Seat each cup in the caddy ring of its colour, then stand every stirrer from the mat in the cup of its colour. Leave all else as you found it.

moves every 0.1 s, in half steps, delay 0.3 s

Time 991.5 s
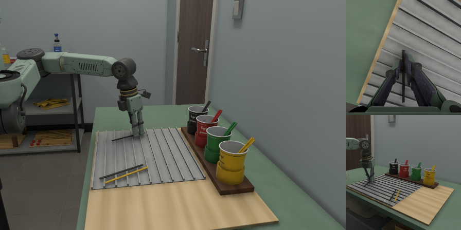C520 R470605486517598504560493420013e371546503

hold
hold
R500490500
R500472500
R500458500
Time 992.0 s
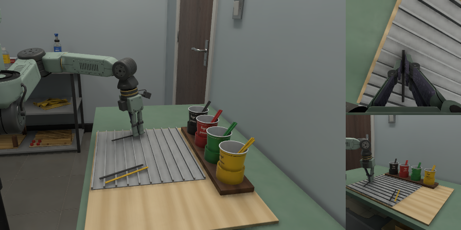C520 R470605486516599504560493420007e371546503

R500456500
R500468500
R500484500
hold
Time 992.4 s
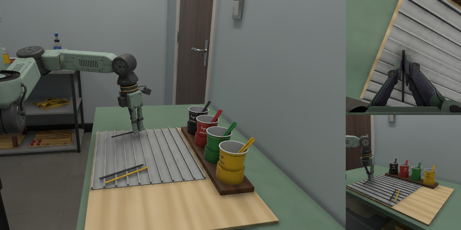C520 R470600486516599504560493420006e371544502

hold
hold
R520490504505502495500
R541476510508504489500
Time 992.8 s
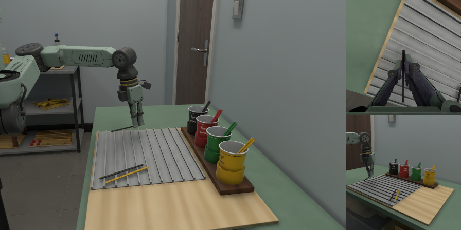C520 R470596486516599504560493420006e371542502

R566460515513506484500
R586450519516506479500
R596442519519508475500
R598440521520510473500
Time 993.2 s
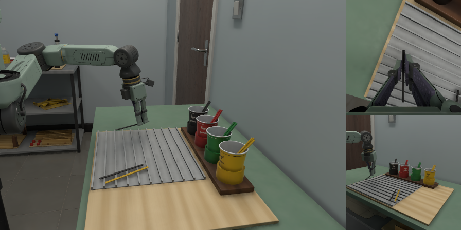C520 R475593488521598507558493419006e373541502

R600438522520510471500
R600438522520510471500
R600436520520510469500
R600436520519510467500
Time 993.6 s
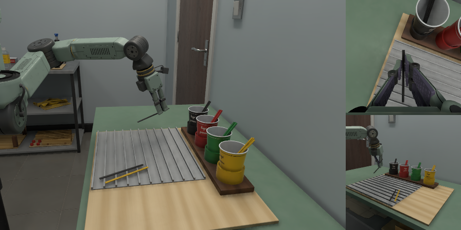C520 R495581492538591518552495415006e383537502

R600438520519512467500
R598440521519512467500
R598442519517512465500
R588452519517512465500
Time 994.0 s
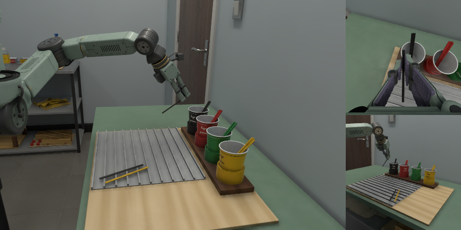C520 R515568496557578525545496411006e393536501

R559480512517512465500
R528512503516512462500
R499544494516512462500
R480566488514514462500
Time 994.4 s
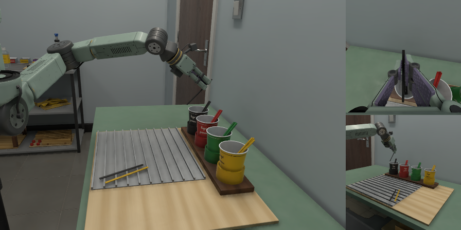C520 R534557499575559528536498407006e401538501

R473572484511512465500
R472566486510510471500
R480554490508508479500
R487544493504504489500
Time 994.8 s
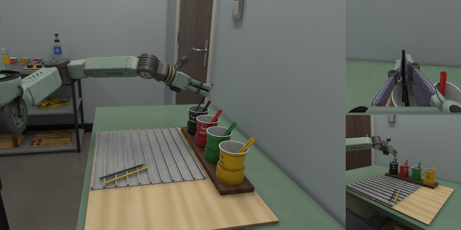C520 R533567498590535525527499404006e394554505

R495526497501502496500
R498510500500500500506
R500502502
hold
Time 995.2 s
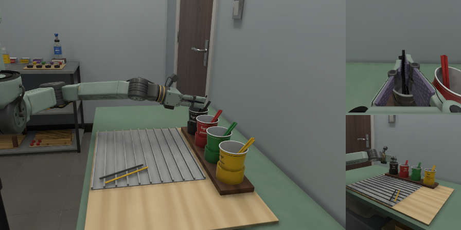C520 R530578496595522523523500403006e386577506

hold
hold
hold
R487490493497498505500e491466504
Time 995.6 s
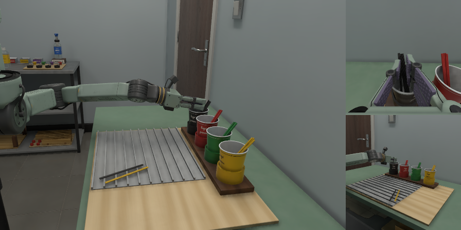C520 R530578496595522523523500403012e385579505

R471478484493496513497e487436506
R451466472489494522500
R438468461486492530500
R435480448485490536500
R439496439485490536500e496406491
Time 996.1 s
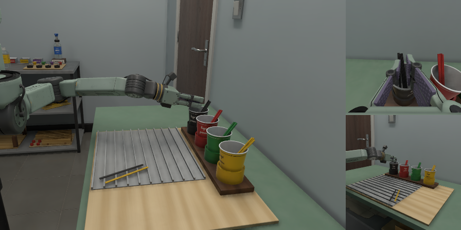C520 R526575494593529524525498403011e384572506

R444516434483492535500
R447528430481492535504
R448534424479492535500
R451534427481492533500
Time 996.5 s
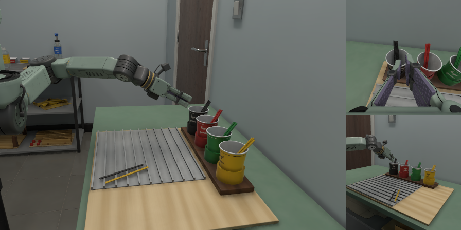C520 R513572483582551525532495405009e381553505

R452536425479492535500
R451536427479492535500
R450536425477494534500
R450538425477494532500
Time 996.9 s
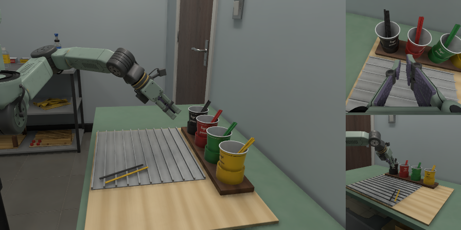C520 R502579468566572521539491408013e385543504

R450538425475494532500
R450538425475494532500
R449538427475494532500
R450538425473496531500
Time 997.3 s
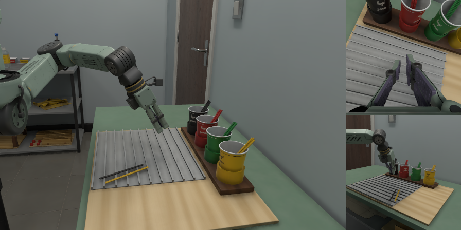C520 R491586453546588511546487412013e391539502

R451538427474496529500
R452536431475496526500
R462530444480498520500
R471522460484498517500
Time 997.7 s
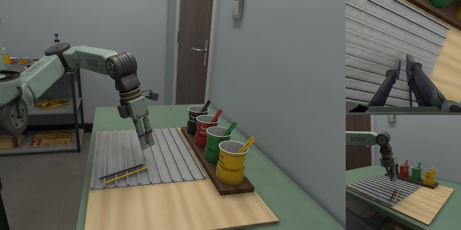C520 R481594438526597496553482417013e399540502

R488510479
hold
hold
hold
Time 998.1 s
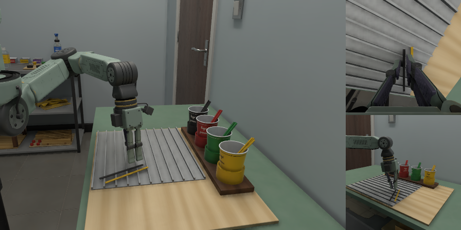C520 R473600427512598484557480421013e403544502

R500512500
R500522498
R503528496
R503524496
R500516498
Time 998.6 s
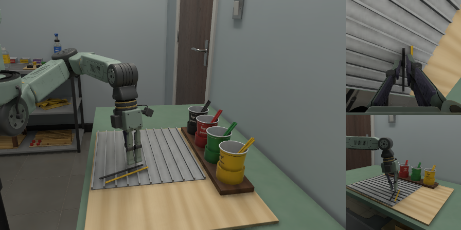C520 R473601427512598484558480421013e404545502

hold
R500500500
R500500500498500500495
hold
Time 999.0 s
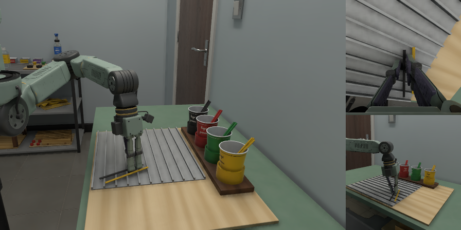C520 R474606426512598484558480421013e405547502

R500500500500500500500
hold
R500496500
R500482500
R500466500
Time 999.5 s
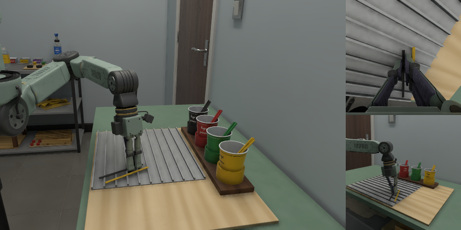C520 R474605426512598483558479421007e404547503

R502456500
R500460500
R500476500
R500492500
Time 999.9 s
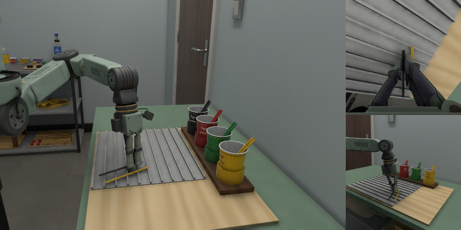C520 R474602426512598483557479421006e404546502

hold
hold
R513490515505500497500
R530478533508500491500
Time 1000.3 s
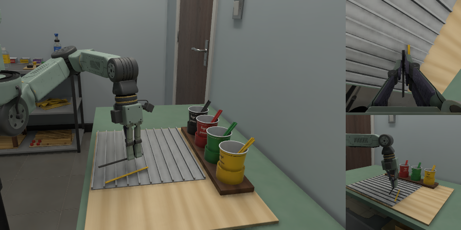C520 R474596426512598483558479421006e404543502

R548464554513498486500
R559456571518496481500
R568450581522498480500
R570448581523498478500
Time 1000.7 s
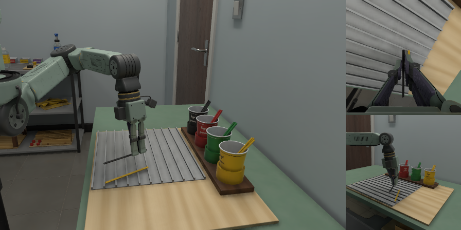C520 R478594430516598487557480420006e404542501

R571446581523498478500
R570446581523498476500
R570448579523498476500
R570448579523498476500
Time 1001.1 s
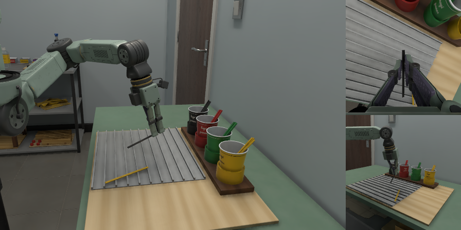C520 R492583447530595502556484419006e402536500

R571446581524500474500e507510504
R570446581524500472500e515530509
R570448579524500472500e511522506
R570450579524500472500
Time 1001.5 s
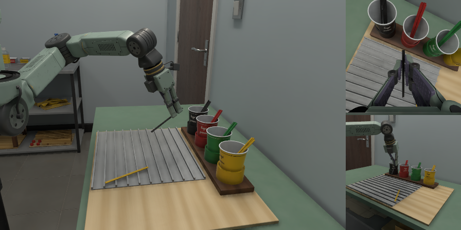C520 R506572463545588517554488417006e402532499

R571448581526500473500
R570452581526502473500
R568460577524502470500
R559482571525502468500
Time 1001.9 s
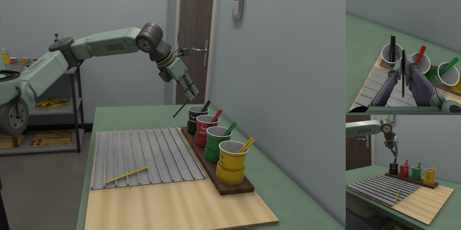C520 R520561480560574530552492415006e404536500

R534530543524502470500
R507576514522502474500
R491598492516504479500e469560520
R486592487511504484500e479556514
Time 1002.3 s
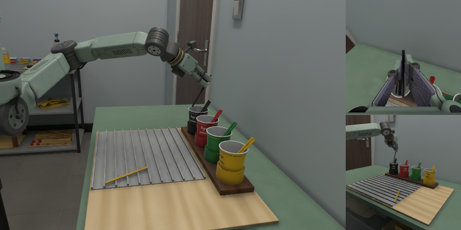C520 R533555496573555541550497414006e405538500

R486574487508502489500e486550511
R491552492505500493500e495542507
R497526495
R498512498500500500506
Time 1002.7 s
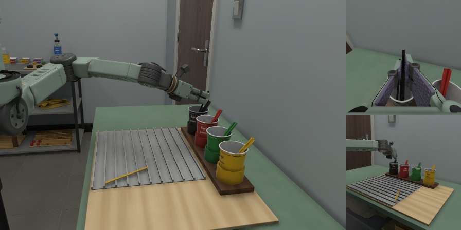C520 R532574495580540544548499412006e400550504

hold
hold
hold
hold
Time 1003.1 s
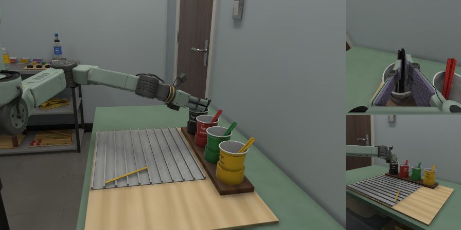C520 R531579494581537545548500412008e399556505

hold
R487488491497500505500
R472476478494498511497
R451462460488496518500
R440460445485496524500e486430487
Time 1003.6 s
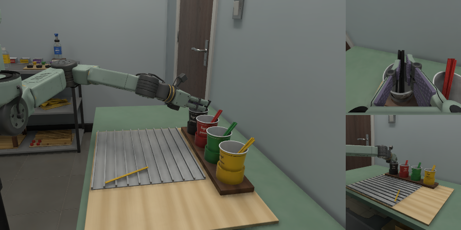C520 R531579494581537545548500412012e399555505

R435470428482496527500e493430484
R437490416480494529500
R439508408480494531500
R441516407480496531504
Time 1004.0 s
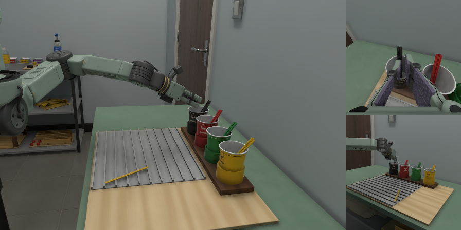C520 R522572486575550543550499413009e397545503

R443520407480496529500
R443522405478494528500
R441522405478494528500
R441522405478496528500
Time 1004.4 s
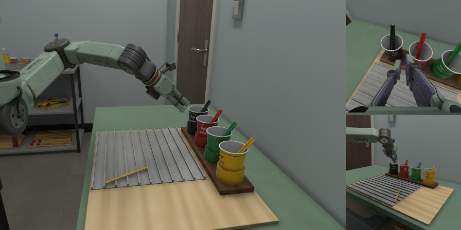C520 R509572468562569537553498415009e399536500

R441522405478496528500
R443524407478496528500
R446536412476496530500
R450552421476496530500
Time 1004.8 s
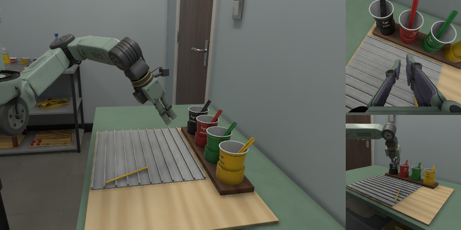C520 R497576449546584528557496418013e407533498

R465572442476496528500
R475586460476496526500
R485578475480498520500
R493554486487498514500
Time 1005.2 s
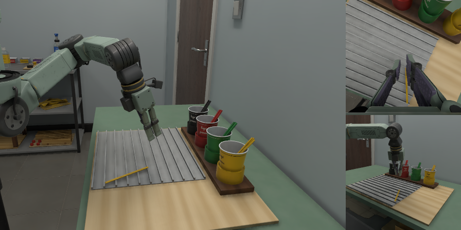C520 R486583431528595515560495420013e416533495

R495528493
hold
hold
R500500500
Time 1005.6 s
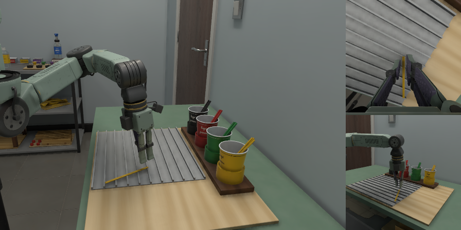C520 R482598425514599502562493422013e420542496

R502502500
R502512500
R504520501
R504526501
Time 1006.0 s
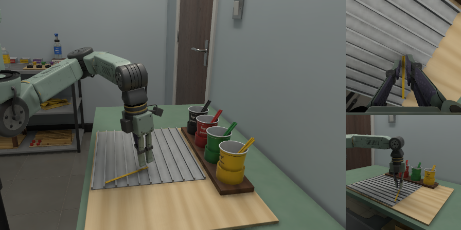C520 R482600425513599502563493422013e420543497

R504524501
R500516500
R500506500
hold
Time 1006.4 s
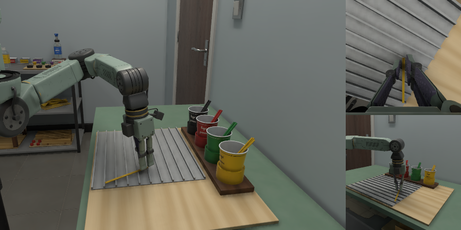C520 R483603425513599502563493422013e421544497

R500498500500500500495
hold
hold
hold
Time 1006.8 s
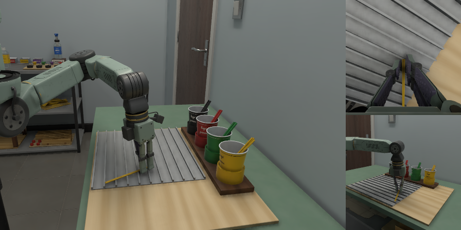C520 R483605425513599502563493422013e421545497

R502498500
R502482500
R500466500
R500458500
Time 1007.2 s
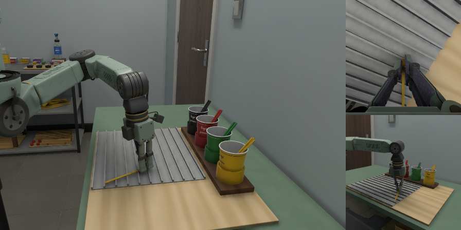C520 R483605425513599502563493422007e421545497

R500460500
R500476500
R500490500
hold
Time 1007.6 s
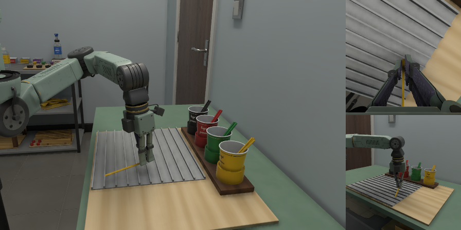C520 R483598425513599502563493422006e421542496

hold
R518488500503502496500
R541474498508504489500
R568456497516506483500
R586444497519508477500
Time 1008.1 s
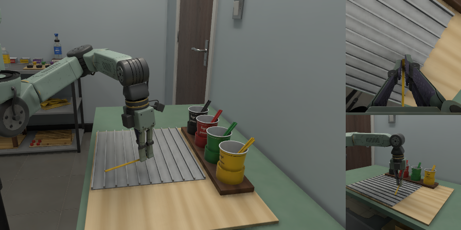C520 R483596425513599502563493422006e421541496

R597434495522510474500e552480463
R599434493522512472500e556496464
R602434492522512470500e548488463
R600432489523512468500e544490464
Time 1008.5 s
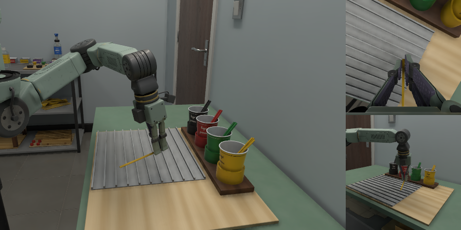C520 R496588425523597510559494419006e427534491

R598432489521512465500e543500466
R598434489521512465500e537494469
R594436488520512463500e534500470
R592434488520512463500e534510474
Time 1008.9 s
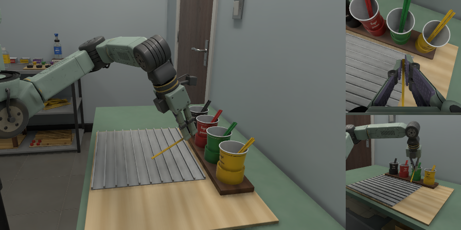C520 R516574423543588521551496414006e437532483

R588440489517512465500e527508477
R584444488517512465500e513484478
R580454487518514463500e507482483
R566474487518514463500e505496493
